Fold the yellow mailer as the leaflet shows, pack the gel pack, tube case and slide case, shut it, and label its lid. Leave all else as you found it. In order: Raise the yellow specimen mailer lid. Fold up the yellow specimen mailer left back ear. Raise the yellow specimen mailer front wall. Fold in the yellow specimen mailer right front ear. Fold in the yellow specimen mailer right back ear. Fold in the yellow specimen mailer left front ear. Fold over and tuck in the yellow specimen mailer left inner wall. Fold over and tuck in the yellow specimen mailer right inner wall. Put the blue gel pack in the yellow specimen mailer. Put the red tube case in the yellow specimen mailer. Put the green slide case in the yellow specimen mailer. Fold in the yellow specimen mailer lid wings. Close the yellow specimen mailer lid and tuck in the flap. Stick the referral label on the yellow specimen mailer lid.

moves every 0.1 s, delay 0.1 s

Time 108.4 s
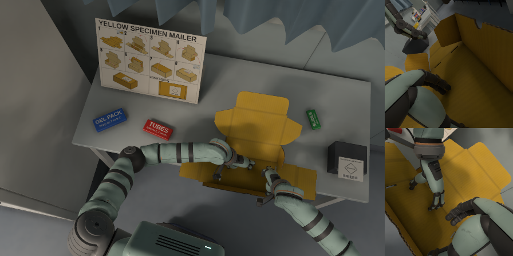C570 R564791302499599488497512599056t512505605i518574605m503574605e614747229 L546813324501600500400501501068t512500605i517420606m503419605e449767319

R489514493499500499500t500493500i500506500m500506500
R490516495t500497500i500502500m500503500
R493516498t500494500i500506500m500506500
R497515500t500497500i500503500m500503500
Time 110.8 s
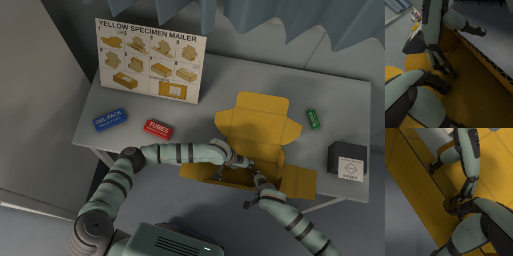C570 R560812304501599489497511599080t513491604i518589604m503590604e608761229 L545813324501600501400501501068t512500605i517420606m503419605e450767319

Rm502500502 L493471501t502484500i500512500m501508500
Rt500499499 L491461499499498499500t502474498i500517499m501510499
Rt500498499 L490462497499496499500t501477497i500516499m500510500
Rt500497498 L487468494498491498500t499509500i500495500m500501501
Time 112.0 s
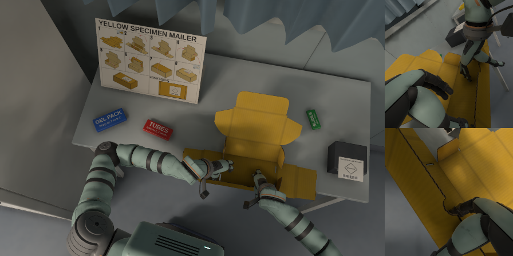C570 R560812304501599489498511599080t512486600i518589604m503589605e609761229 L525788311516598492417509445043t513488605i517432606m504432605e430766322

L478498481494475495500t500495499i500504499
L481504483494475496500t501488498i500509499m500506499
L484510484494476496500t500497500i501504500m500504500
L488517485495476495500i501503501m500505500
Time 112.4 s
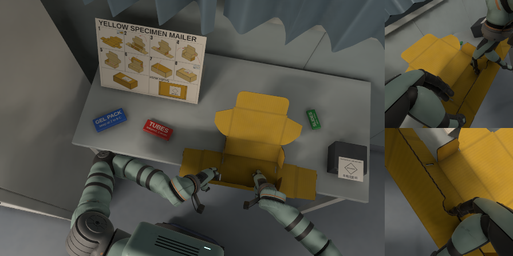C570 R560812304501599489498511599080t512485600i518589604m503589606e609761229 L515788302529595492448508415026t513477603i517440605m504438605e427778314

Rm502502501 L491523487495476496500t500499500i500502500m500502500
L493525491496481497500t499501501i500501500m500501500
Rm502502500 L496526495497487498500t500498500i500505500m500504500
L498526499498493499500t499498500e491503495
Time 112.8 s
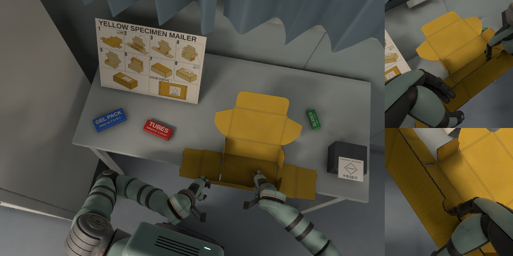C570 R560812304501599489498511599080t512485600i518589604m503589606e609761229 L512796297536593495475505403023t513477604i518442605m504441605e427788303

L499524502t500497500m500504500e491495505
L500514503500499500500t500497500i500502500m500501500
L500504501t501489497i499507498m500503499
Lt500501500i500501500m499500500
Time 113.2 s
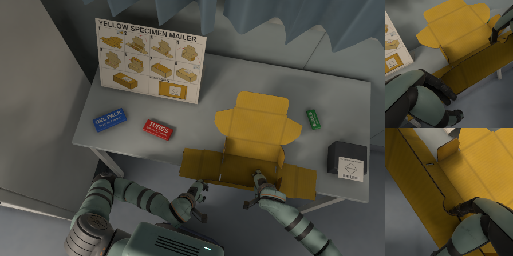C570 R560812304501599489498511599080t512485600i518589604m503589605e609761229 L511806298538593497482504402017t513475604i518446605m504445605e424788302

Lt500494498i500505498m500503499
L500499503t499505502i500497501m500501501
L504498513t500499500i500501500m500501500
L508498522500501500500t500504501i500496501
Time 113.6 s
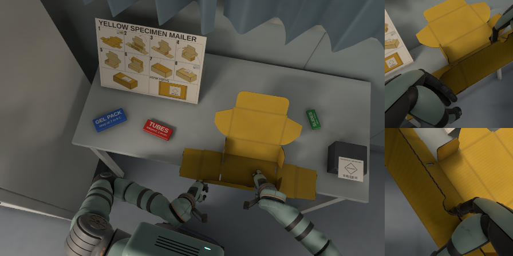C570 R560812304501599489498511599080t512485600i518589604m503590605e609761229 L512806299538593496482504402011t513472604i518449605m503447605e424787303

Rt501500500 L513499524e506486518
L518498522t500503501m500499501e513488515
L523498514e520494508
Rt500502502 L527498504e526499503
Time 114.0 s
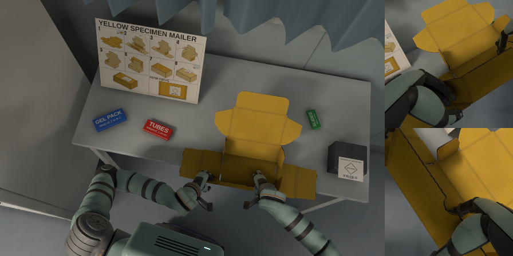C570 R560812304501599489498511599080t513485600i518589604m503589605e609761229 L517806308537593496481503402014t513474604i518447605m503447605e427783308

Rt500504502m502503501 L529498498e529501499
Rt500504502 L530498495e530501497
L530499494e530499496
Rm502503502 L527497495e527499496
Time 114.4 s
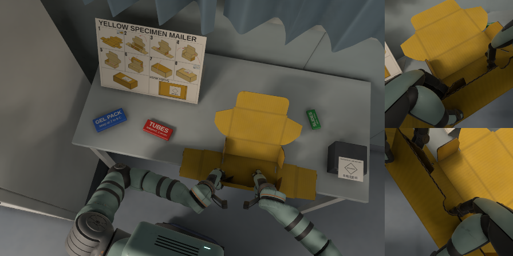C570 R560812304501599489498511599080t513488602i518589604m503589605e609761229 L530805308537593496482503402017t513475605i517446605m503446606e439783308

Rt499502501 L516487496e519498497
Rt499502500 L505476497e512499499
Rt499501500 L500472498e510499499
Rt500500499 L499473499e510500497
